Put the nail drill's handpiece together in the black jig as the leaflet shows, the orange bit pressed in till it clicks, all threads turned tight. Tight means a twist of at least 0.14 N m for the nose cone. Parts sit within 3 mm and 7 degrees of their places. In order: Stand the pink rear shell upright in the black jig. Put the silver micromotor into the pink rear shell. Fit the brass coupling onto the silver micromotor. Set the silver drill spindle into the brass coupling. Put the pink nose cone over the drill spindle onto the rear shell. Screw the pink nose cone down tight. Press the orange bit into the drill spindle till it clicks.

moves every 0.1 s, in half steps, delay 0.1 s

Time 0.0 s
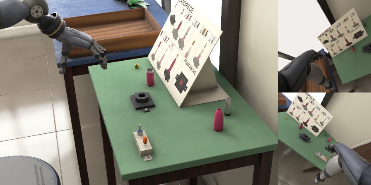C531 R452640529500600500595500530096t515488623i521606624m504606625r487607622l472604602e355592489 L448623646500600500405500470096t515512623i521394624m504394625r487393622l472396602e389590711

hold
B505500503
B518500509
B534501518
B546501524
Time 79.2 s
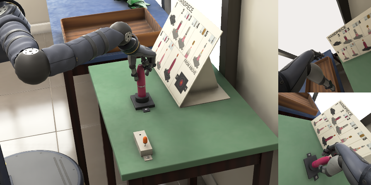C531 R492677581501600500554499584034t515522624i524571625m506571625r490540565l478539559e424626504 L469623668500600500408500460096t515512623i521394624m504394625r487393622l472396602e405590726

R498500501500408500500
R498500501500402500500e564468543
R499498503500398500500
R501496502500398500500
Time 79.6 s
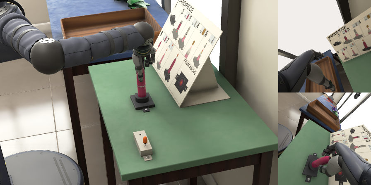C531 R492678581500600500488500599034t515522624i524571625m506571625r490540566l478539559e436621510 L469623668500600500408500460096t515512623i521394624m504394625r487393622l472396602e405590726

R498500501500398500500e569478565
R499502498500396500500
R499500498499396498500e557482569
R500500500497398499500
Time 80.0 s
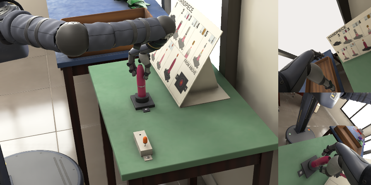C531 R492677581500600501422499563034t515522624i524571625m506571625r490540566l478539559e451616524 L469623668500600500408500460096t515512623i521394624m504394625r487393622l472396602e405590726

R500500500497398499500e541480564
R500502500497398499500
R500500500499406498500e522486541
R499500498500422500500
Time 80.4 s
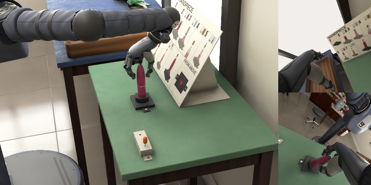C531 R492677581500600501400500490034t515522624i524571625m506571625r490540566l478539559e460612538 L469623668500600500408500460096t515512623i521394624m504394625r487393622l472396602e405590726

R499498498498444501500
R500500500497474499500
hold
R500500500500500500500
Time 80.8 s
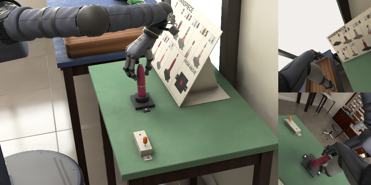C531 R492677581500600500413500450034t515522624i524571625m506571625r490540566l478539559e461611541 L469623668500600500408500460096t515512623i521394624m504394625r487393622l472396602e405590726

hold
hold
R500500500500502500500t500507500i500493500m500492500
R500500500500504500500t500511500i500489500m500488500
R500500500500508500500t500511500i500488500m500488500
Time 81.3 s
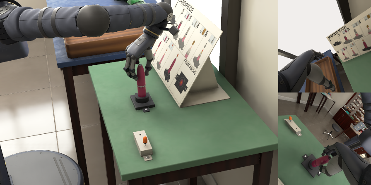C531 R492677581500600500413500451027t515526624i524567625m506567626r490540566l478539559e461611541 L469623668500600500408500460096t515512623i521394624m504394625r487393622l472396602e405590726

R500500500500514500500t500501500i499499500m500499500
R500502500500536500500t501508498i499498499m500498498l501500499e496500493
R500502500500560500500t502516495i498495497m500495496r500500497l501500497
R502500499502582499500t503519494i499492497m500492496
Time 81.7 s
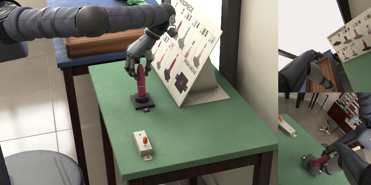C531 R492677581500600500405500470024t514527625i524566626m506565626r490540565l479539559e461611541 L469623668500600500408500460096t515512623i521394624m504394625r487393622l472396602e405590726

R500500500502596499500i498491497r500500497e474506455
R499500498500600500500t503518495i498489497m499490496r500500497l500500498
R497500499500602500500l500500498
R498500501500602500500r500500497l501501498
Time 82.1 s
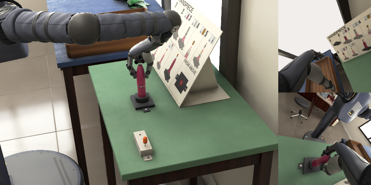C531 R492677581500600500408500540022t514528624i524565625m506564625r490540561l479540556e456613532 L469623668500600500408500460096t515512623i521394624m504394625r487393622l472396602e405590726

R500500500502602499500m500491497r500500497l501501498e440514430
R499500498502602499500
R497500499500602500500r500501498l500500498
R498500501500602500500
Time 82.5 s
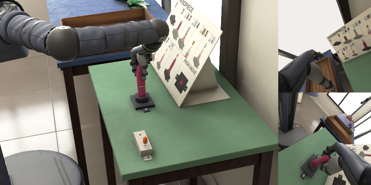C531 R492677581500600500462500593022t514528624i524565625m506564625r490540558l479540553e443617517 L469623668500600500408500460096t515512623i521394624m504394625r487393622l472396602e405590726

R498500501500600500500
R498500501502594499500r499501499l500501499
R498500501502588499500
R498500501500586500500
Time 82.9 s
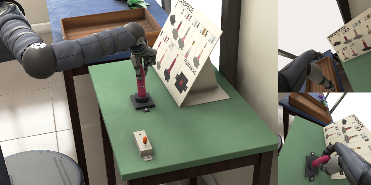C531 R492677581500600500534500594022t514527624i524565625m506564625r490541557l479541552e429624506 L469623668500600500408500460096t515512623i521394624m504394625r487393622l472396602e405590726

R498500501498584501500r500501499l500501499
R498500501497582499500
R498502501497582499500
R500500500499582498500
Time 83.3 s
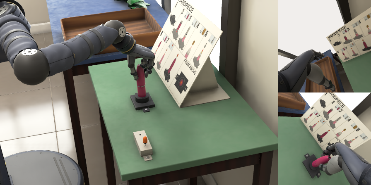C531 R492677581500600500583500556022t514528624i524565625m506564625r490542556l478542551e423626503 L469623668500600500408500460096t515512623i521394624m504394625r487393622l472396602e405590726

R500500500497586499500
R500502500498592501500
R501502502498598501500e580462552
R501500502497602499500
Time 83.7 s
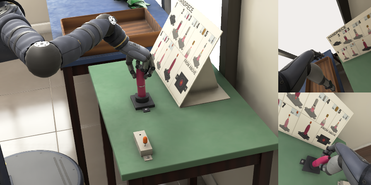C531 R492677581500600502600501493022t514527624i524565625m506564625r490542556l478542551e431623507 L469623668500600500408500460096t515512623i521394624m504394625r487393622l472396602e405590726

R500500500496604500500e591456576
R500502500496604502500e582458581
R500502500496602502500
R500500500496602502500e558482575
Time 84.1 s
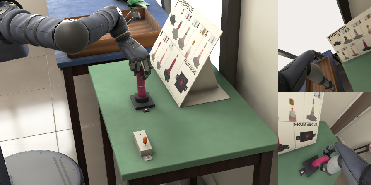C531 R492677581501600502566501425022t514527624i524565625m506564625r490542556l478542551e448614522 L469623668500600500408500460096t515512623i521394624m504394625r487393622l472396602e405590726

R500500500496594502500
R501500502496578502500e533494548
R501500502498552501500e519486535
R500500500500524500500
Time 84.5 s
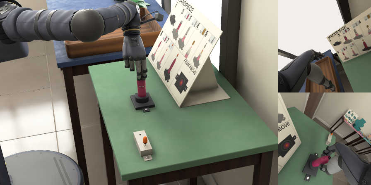C531 R492677581500600500508500400022t514527624i524565625m506564625r490542556l478542551e458612535 L469623668500600500408500460096t515512623i521394624m504394625r487393622l472396602e405590726

hold
hold
hold
R501500502498498501500t502510498i499495499m500496499
R501500502498496501500t499500500i500499500m500499500
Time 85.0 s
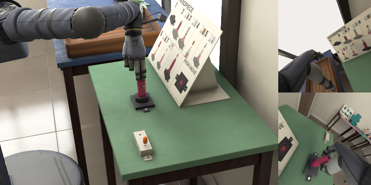C531 R492677581500600500503500400022t514527624i524565625m506564625r490542556l478542551e459611537 L469623668500600500408500460096t515512623i521394624m504394625r487393622l472396602e405590726

R500500500500492500500t500498500i500501500m500501500
R498500501500486500500t500497500i500503500m500503500
R500502500500464500500t500497500i500504500m500504500
R500500500500440500500t500496500i500505500m500507500r500499502l500499501
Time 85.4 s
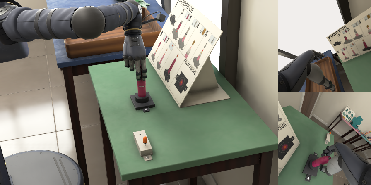C531 R492677581500600500509500400027t514525625i524567626m506565626r490542556l478542551e459611536 L469623668500600500408500460096t515512623i521394624m504394625r487393622l472396602e405590726

R499500498502418499500t501498500m500505500r500497503l501497503
R499500498502404499500r500498506l500499504e453508437
R499500498500400500500l500499503
R498498501500398500500r500500503l500499505
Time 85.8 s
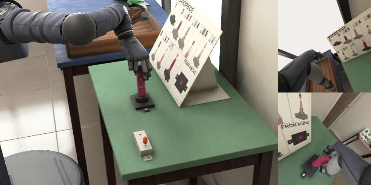C531 R492678581500600500562500422035t515522625i524571626m506572626r490540559l478540553e451612526 L469623668500600500408500460096t515512623i521394624m504394625r487393622l472396602e405590726

R498500501500398500500r500500502
R500500500500398500500r500500502l501499504
R499500498502402499500i500499500r500500502l501500502
R499498498502406499500r500500502
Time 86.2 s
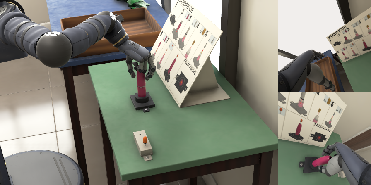C531 R492678581499600499599501487035t515522625i524572626m506572626r490540563l478539558e435620510 L469623668500600500408500460096t515512623i521394624m504394625r487393622l472396602e405590726

R500498500502412499500r500500502
R502500499502416499500
R502500499502418499500
R502500499500418500500
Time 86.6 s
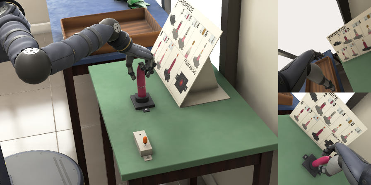C531 R491677581500600499585500552035t515522625i524571626m506572626r490540566l479539560e423626503 L469623668500600500408500460096t515512623i521394624m504394625r487393622l472396602e405590726

R502500499500418500500
R500500500500416500500
R500500500500412500500
R500500500500406500500
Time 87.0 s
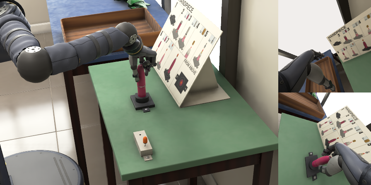C531 R492678581500600500539500592035t515522625i524571626m506572626r490540566l479539560e426625505 L469623668500600500408500460096t515512623i521394624m504394625r487393622l472396602e405590726

R501498502500402500500e567470546
R499500503500398500500
R501498502500398500500e574472562
R498500501500398500500
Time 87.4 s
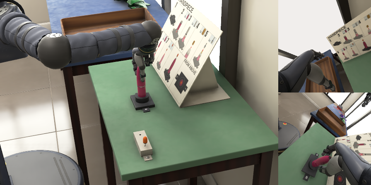C531 R492677581501600500468501595035t515522625i524571626m506572626r490540566l479539560e440619514 L469623668500600500408500460096t515512623i521394624m504394625r487393622l472396602e405590726

R500500500500398500500e565482570
R500502500500396500500
R501500502500396500500e550486568
R498500501497398499500e540478562
